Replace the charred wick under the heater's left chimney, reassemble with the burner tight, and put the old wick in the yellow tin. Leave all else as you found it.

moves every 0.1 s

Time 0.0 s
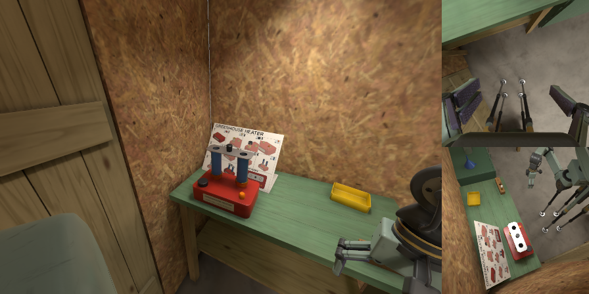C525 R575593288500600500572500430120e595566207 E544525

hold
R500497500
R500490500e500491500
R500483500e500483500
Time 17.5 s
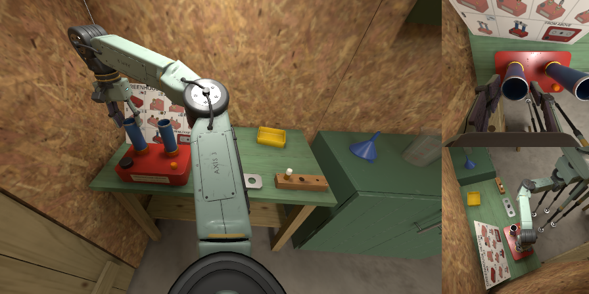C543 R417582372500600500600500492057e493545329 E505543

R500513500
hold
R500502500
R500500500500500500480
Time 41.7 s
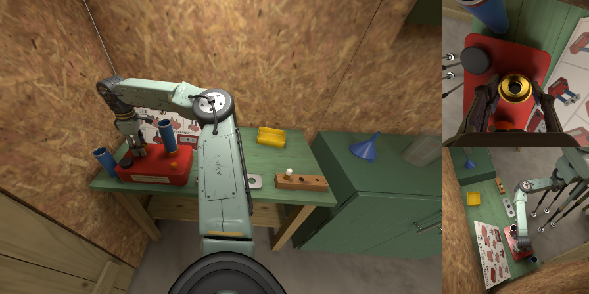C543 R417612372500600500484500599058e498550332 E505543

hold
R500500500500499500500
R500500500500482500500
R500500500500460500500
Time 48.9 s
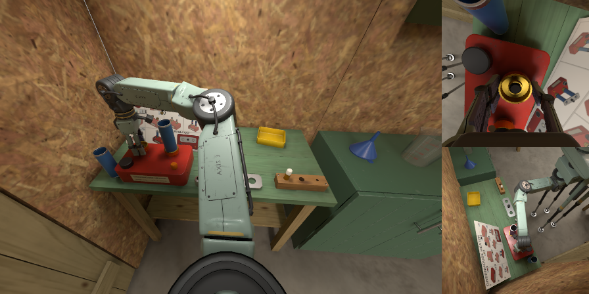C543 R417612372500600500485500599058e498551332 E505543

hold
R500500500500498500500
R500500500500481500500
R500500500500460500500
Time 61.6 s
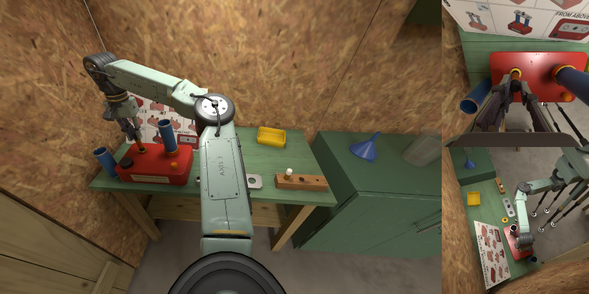C543 R417595372500600500600500492018e497553333 E505543

R500486500
R500493500
hold
hold
hold
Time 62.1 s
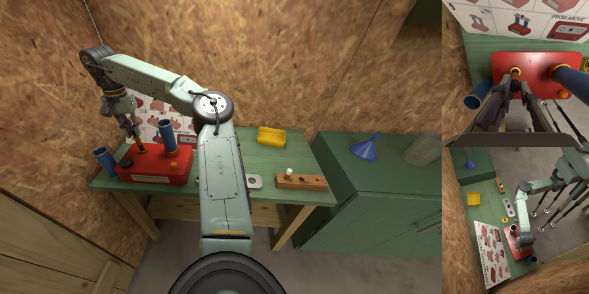C543 R417592372500600500600500492018e496552332 E505543

R502486501500501501500
R507471504501502501500
R518464510503504502500
R529466516503505503500
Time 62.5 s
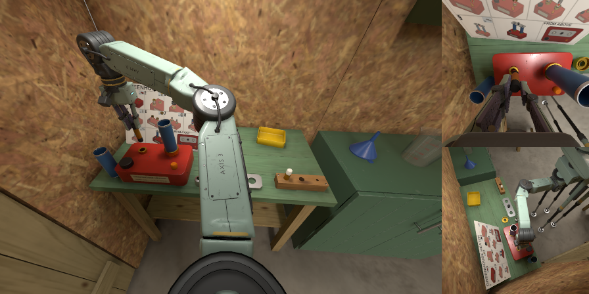C543 R421582374498600502599502489018e498547330 E505543

R539472521503505504500
R543481523503505504500
R546487524504506504500
R547492524504506504500
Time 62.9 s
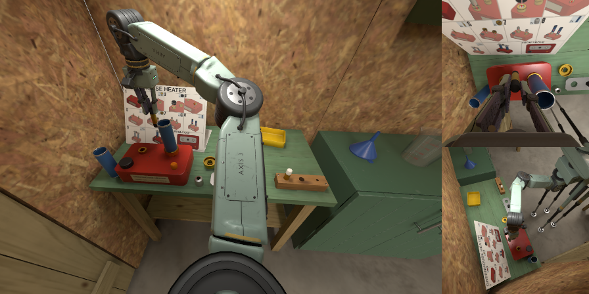C543 R439573383492599508598509481018e512544329 E505543

R548496523504506505500
R549499522504507505500
R549501521504507505500
R548503520503507505500
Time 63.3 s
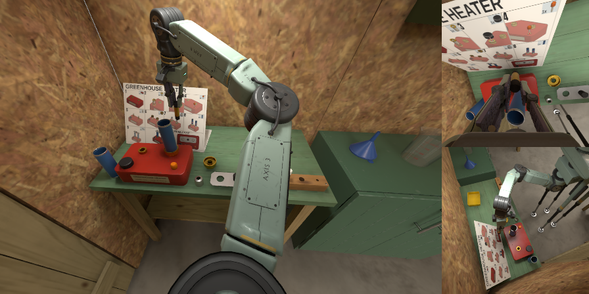C543 R460572393486598515594518472018e529545326 E505543

R549505518503507506500
R549506517504507506500
R550507516504507506500
R550508515504507506500
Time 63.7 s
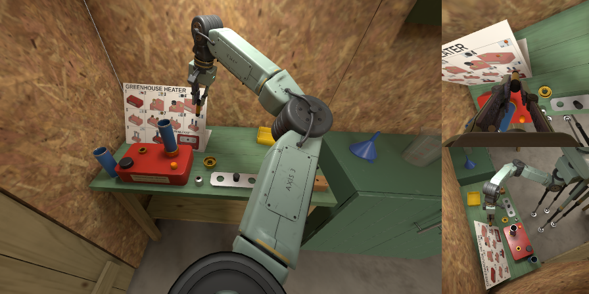C543 R482574401479595522589528464018e545550320 E505543

R551510514503507507500
R551510512503507507500
R549510510503506507500
R550512509503507507500
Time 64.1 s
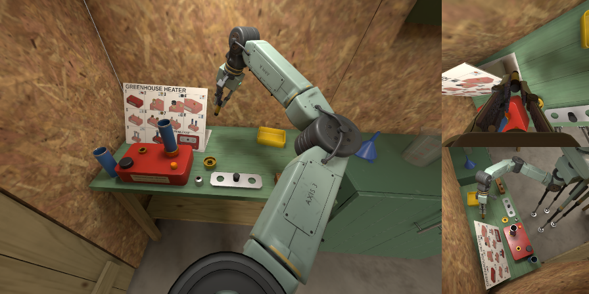C543 R504579406471591529581539457018e559557314 E505543

R552513509503507507500
R552513508503506507500
R551514506503506507500
R550515505503506506500
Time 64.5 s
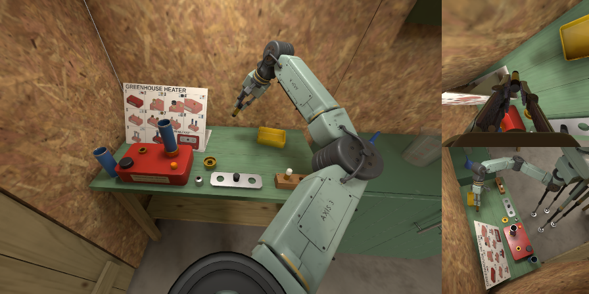C543 R527585410465586536572550451018e569566306 E505543

R549515504502505506500
R550516503502505506500
R551517502502505506500
R550518501502505506500
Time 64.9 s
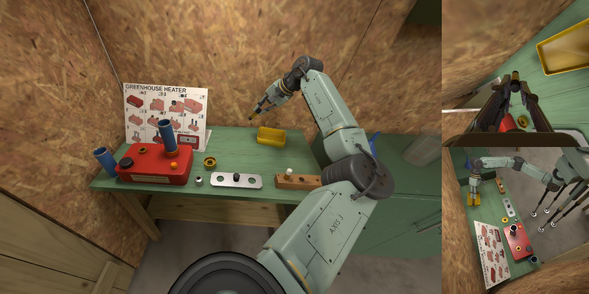C543 R549592411459582541563558448018e575573301 E505543

R548519500501505506500
R547522499501504505500
R535521499501503503500
R525519500501502502500
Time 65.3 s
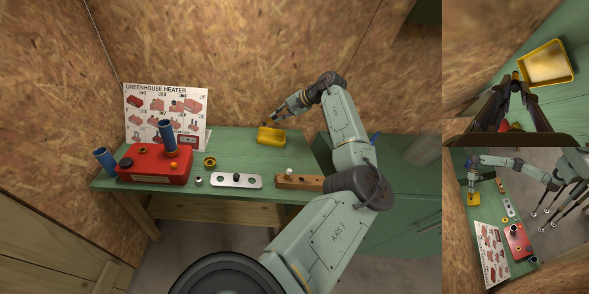C543 R568600411455577545555563445018e577579298 E505543

R514514500
R504509500500501500500
R500504500
hold
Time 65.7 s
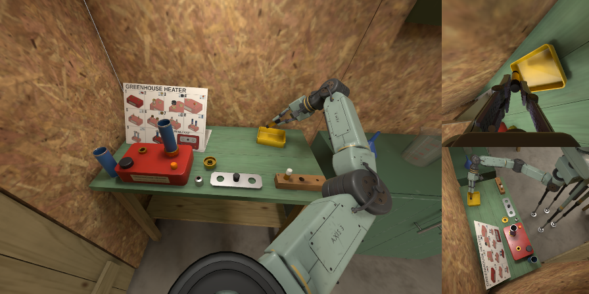C543 R571605411456577546554564445018e577582298 E505543

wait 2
R500500500
hold
R500500500500500501500
hold
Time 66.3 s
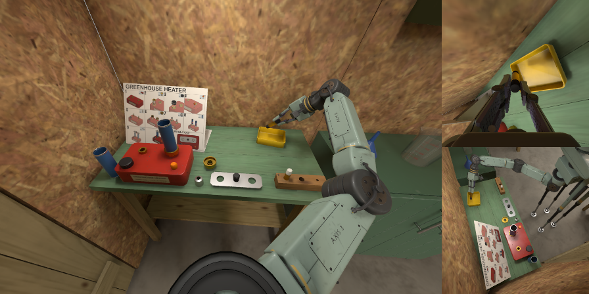C543 R571605411455577546553564445018e577582298 E505543

hold
R499511500500498500500
R498522499500497500500
R499529500500498500500
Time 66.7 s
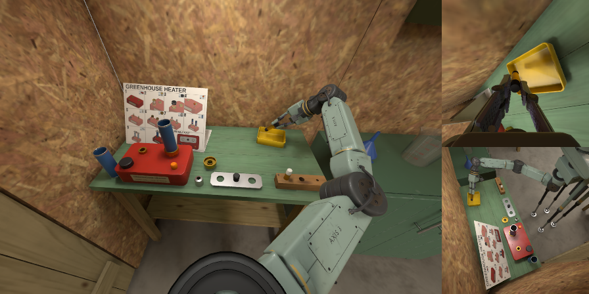C543 R571611411454577545555564446018e577584298 E505543

R500527500
R500520499
R500512499
R500506500
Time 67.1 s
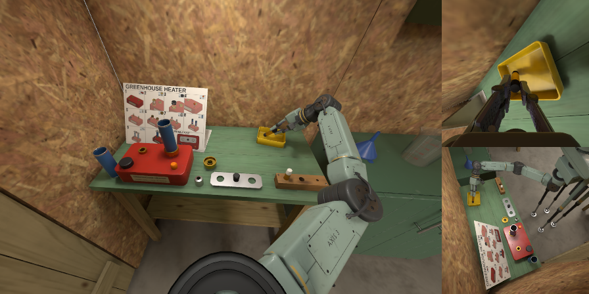C543 R571619410454577545555564446018e577589297 E505543

hold
hold
hold
R500499500500500500514
hold
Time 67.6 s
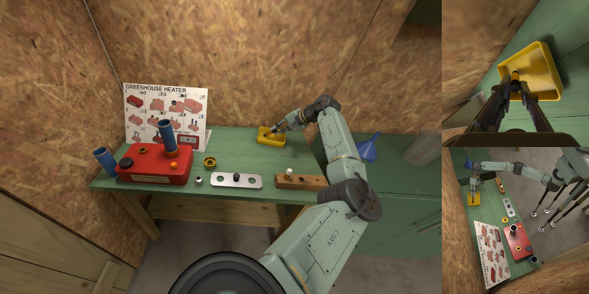C543 R571619411454577545555564446020e577589297 E505543

hold
hold
hold
hold
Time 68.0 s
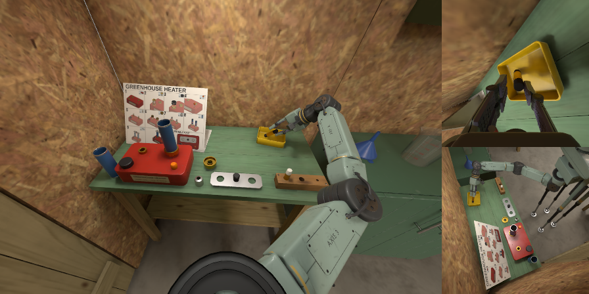C543 R571619411454577545555564446032e577589297 E505543

hold
hold
hold
hold
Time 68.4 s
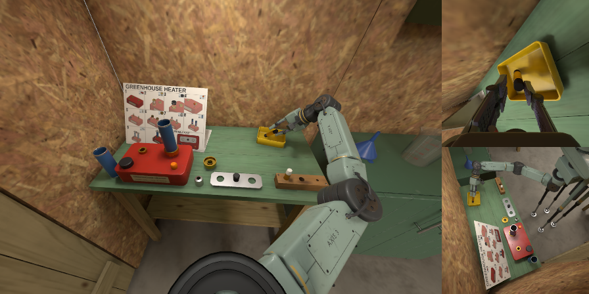C543 R571619411454577545555564446032e577589297 E505543

R505493495
R509485489500499499505
R509480479499497496500
R506480470498495492500
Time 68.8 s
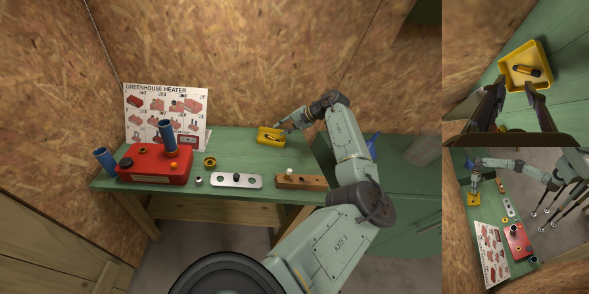C543 R574613404456579543559561448037e579587294 E505543

R501483460496492488500
R496487454494490486500
R494489450493488485500
R492491449493487484500
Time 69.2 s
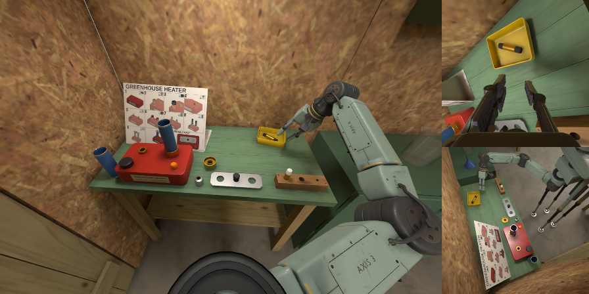C543 R572607384469590531578543454037e586581281 E505543

R491492449491485484500
R490494448490485484500
R490495450490485485500
R490496450490485486500
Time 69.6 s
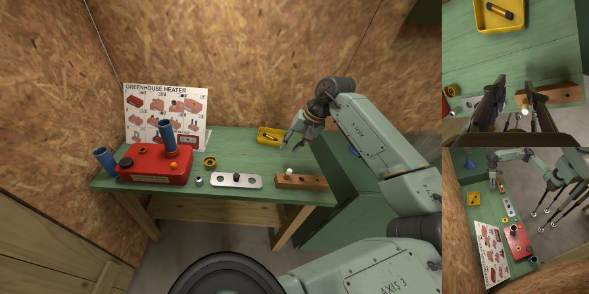C543 R568604362487598514594517469037e590573270 E505543

R489498451490487488500e502473477
R489500453490488490500e501471476
R491503464492492494500e499475481
R494506475495495497500e498480485
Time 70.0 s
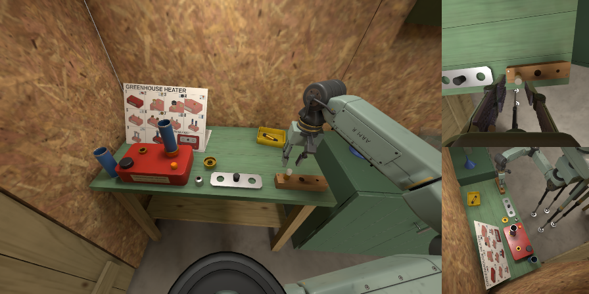C543 R564605344500600502598501482037e591562259 E505543

R497507487497497499500e499490491
R499506496
R500504500
hold
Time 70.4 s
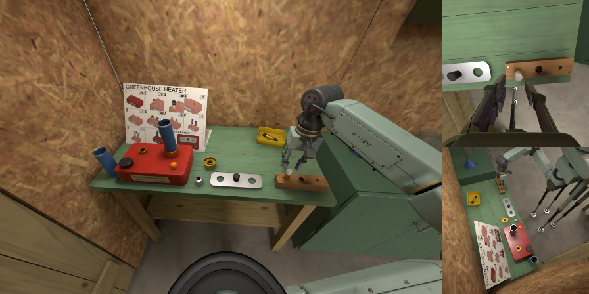C543 R563607342500600500599500484037e590560257 E505543

hold
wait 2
R504511503500500500496
R507520506
R505522504
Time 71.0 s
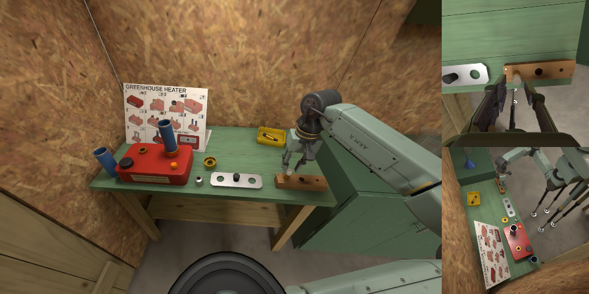C543 R565611343500600500599500484033e591563258 E505543

R502517501
R500510500
hold
hold
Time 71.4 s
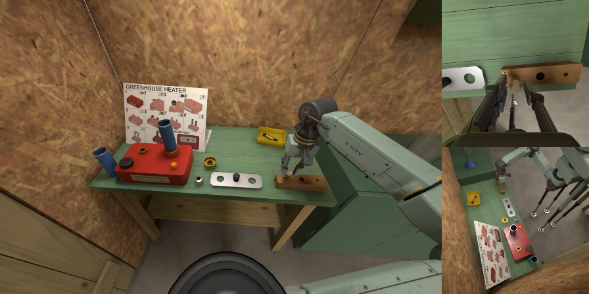C543 R565616344500600500599500484033e591565258 E505543

R500500500500500500476
hold
hold
hold
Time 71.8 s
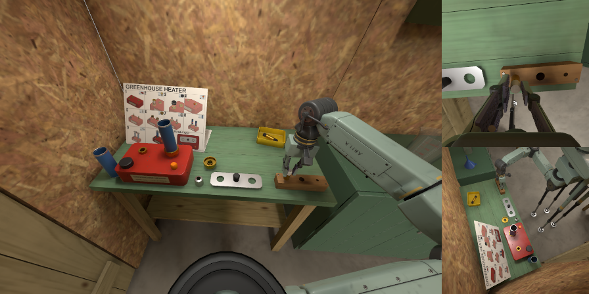C543 R565616344500600500599500484019e591565258 E505543

hold
hold
hold
hold
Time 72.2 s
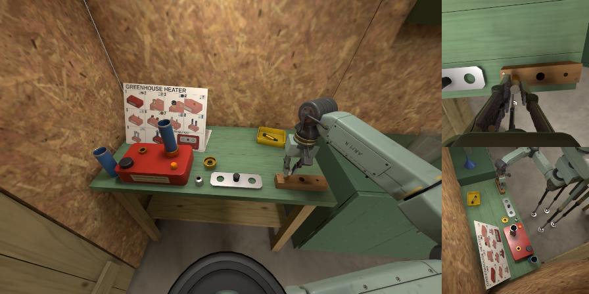C543 R565616344500600500599500484018e591565258 E505543

hold
hold
R500488500
R500477500
R500472500
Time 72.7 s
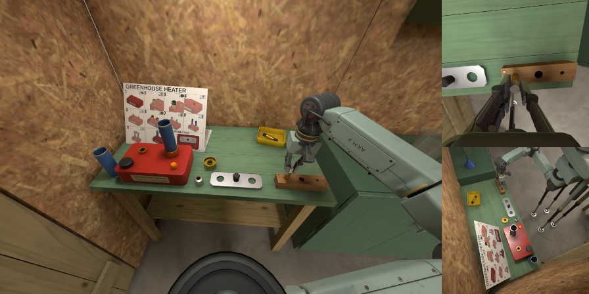C543 R566611344500600500599500484018e591563258 E505543

R498473499
R489477495
R478482490
R465485484
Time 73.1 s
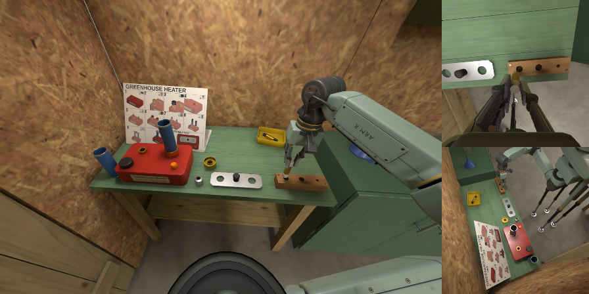C543 R560601341500600500599500484018e590557257 E505543

R457487480500499500500
R453489479
R449490479e494485505
R449492481499499501500e493483509
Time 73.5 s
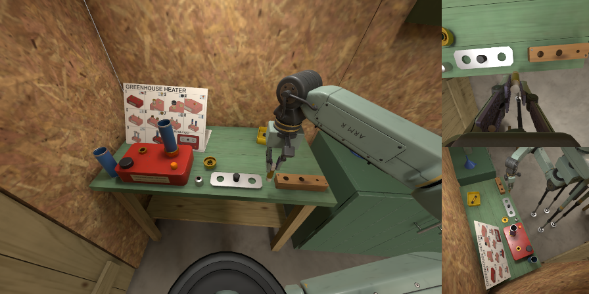C543 R541596333501600501599499485018e588552257 E505543

R448492483
R447493486
R446494488499499501500
R446494491e486489535
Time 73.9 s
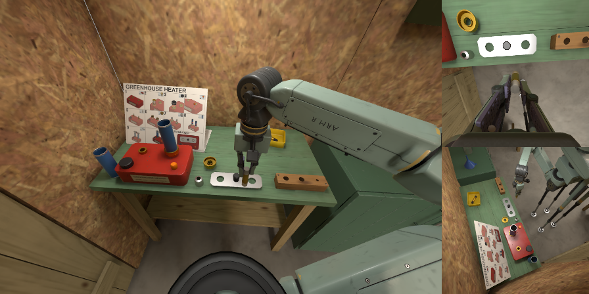C543 R521593327501600500599499486018e584544266 E505543

R445494494500499501500e483494543
R444494498500499501500e480499550
R445495502e474499553
R445495506500499501500e469501555
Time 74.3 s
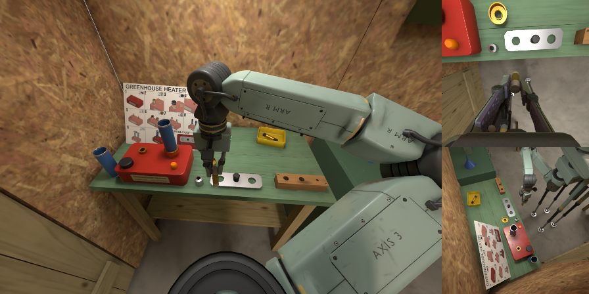C543 R494590325501600500599499487018e574542287 E505543

R446495509e465501552
R447496513500499501500e460497546
R449497517e457504545
R450497521501499501500e456505541
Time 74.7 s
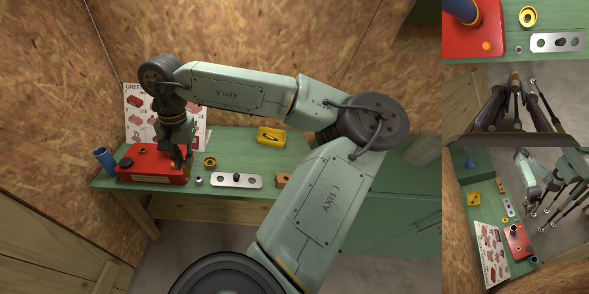C543 R471588330501600499599499489018e557542308 E505543

R450498524
R452498527501499501500
R454498530
R456499533501499500500
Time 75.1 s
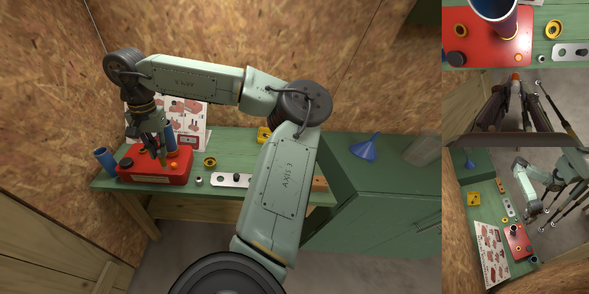C543 R450588341500600499600499490018e536541321 E505543

R457500535
R458501537501499501500
R460502539
R461504540
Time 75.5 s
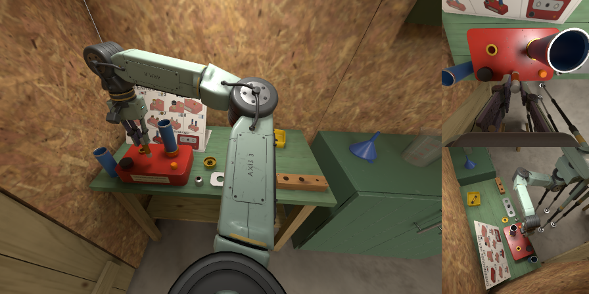C543 R431588357501600498600499491018e514543328 E505543

R464506538
R471508533502499500500
R479510526
R489510515
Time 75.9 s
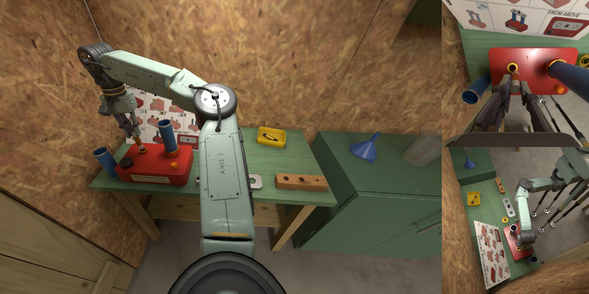C543 R418591370501600499600499492018e497547330 E505543

R497508506501500501500
R501505502
hold
hold
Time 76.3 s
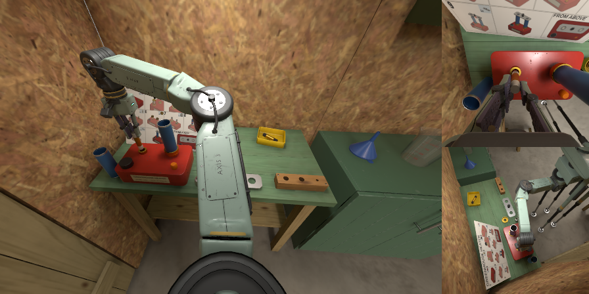C543 R417593371500600500600500492018e496549331 E505543

hold
hold
R500502500
R501504500501500501500
R501512500
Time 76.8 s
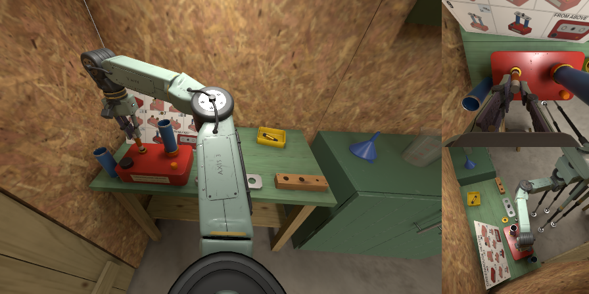C543 R417594371500600500600500492018e497549331 E505543

R500519500
R500524501
R500525500
R500525500
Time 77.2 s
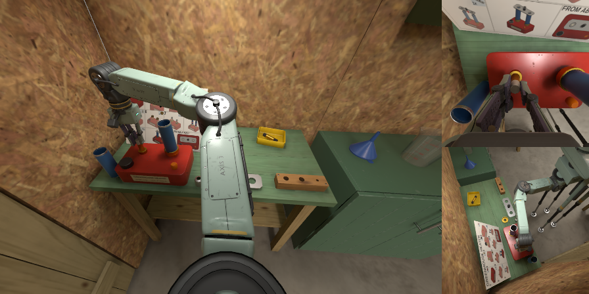C543 R417604371499600501600501492018e499554333 E505543

R500522500
R500516500
R500510500
R500503500
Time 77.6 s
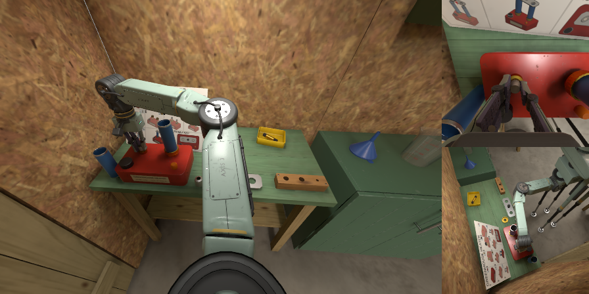C543 R417611371499600501600501492018e500557334 E505543

hold
hold
R500500500500500500515
R500500500500500500509
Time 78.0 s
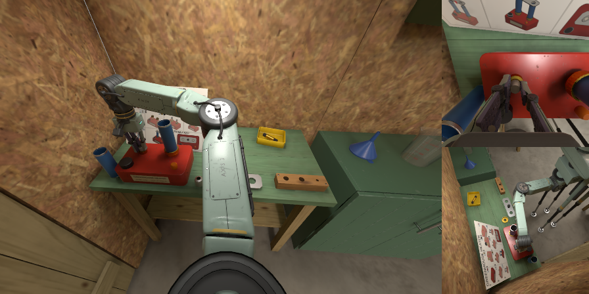C543 R417612372499600501600501492020e500557334 E505543

hold
hold
hold
hold
R500489500
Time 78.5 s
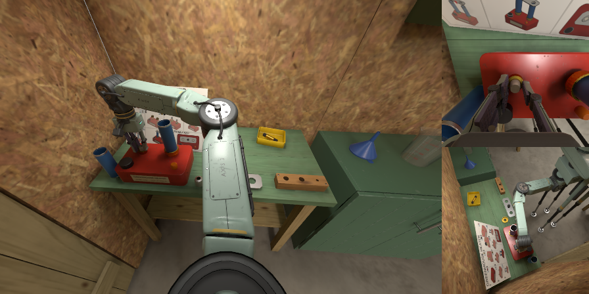C543 R417611371499600501600501492027e500557334 E505543

R501479501
R506476507
R513480515500500500540
R523484526500500500540
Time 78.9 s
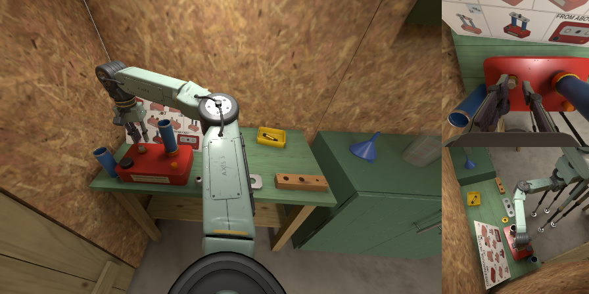C543 R421602376499600501600501492029e500553333 E505543

R531487535500500499540
R535491536500500499540
R539494535500500500537
R542496530
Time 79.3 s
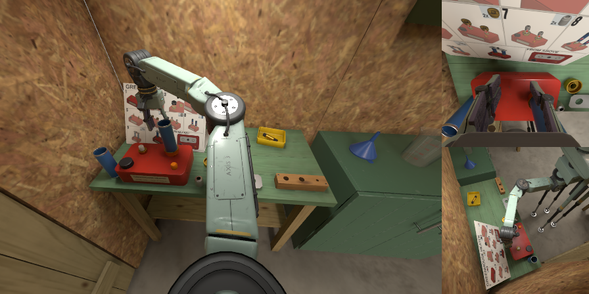C543 R437598392499600500600501492061e504553333 E505543

R546498525
R548500515
R551503505
R550506492500500499500
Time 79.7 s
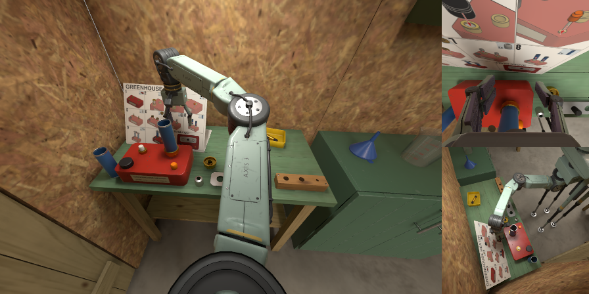C543 R459598396499600501600501492077e517553331 E505543

R547510482
R542512474e552498482
R538514468e550498479
R535518464
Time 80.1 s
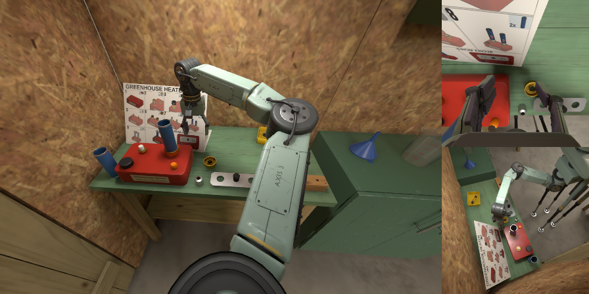C543 R477604384500600501600500492077e540553324 E505543

R531522463
R525528466
R522533469
R514532479
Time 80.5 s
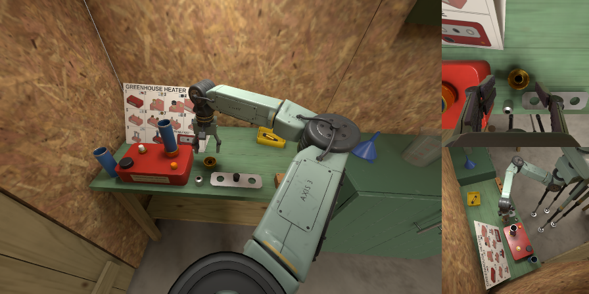C543 R488617371500600501600500492077e557556315 E505543

R507527489
R502519496
R501511499499500500500
R500505500
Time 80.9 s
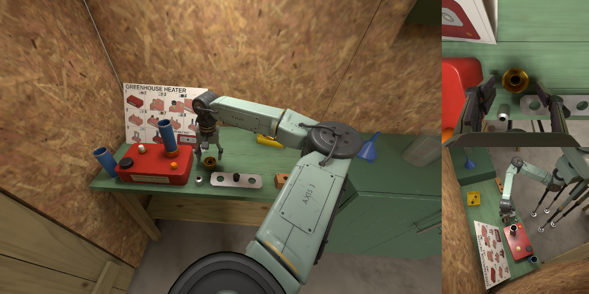C543 R489624369500600500600500492077e560560313 E505543

R500502500
hold
hold
hold
R499510500500500500491
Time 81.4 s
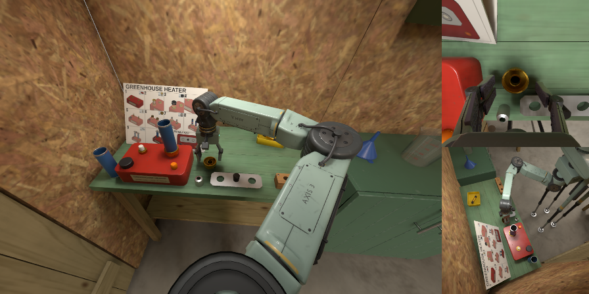C543 R489624369500600500600500492077e560561313 E505543

R499520499
R500520499
R500515500
R500508500
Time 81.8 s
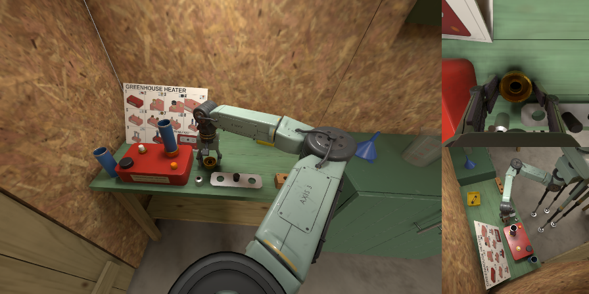C543 R489632369500600500600500492068e560564314 E505543

hold
hold
R500499500500500500480
hold
R500500500
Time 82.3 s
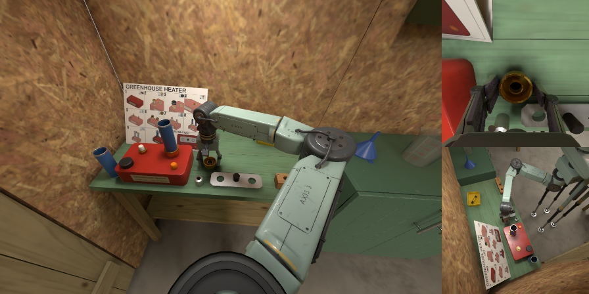C543 R489632369500600500600500492064e561565314 E505543

hold
hold
hold
hold
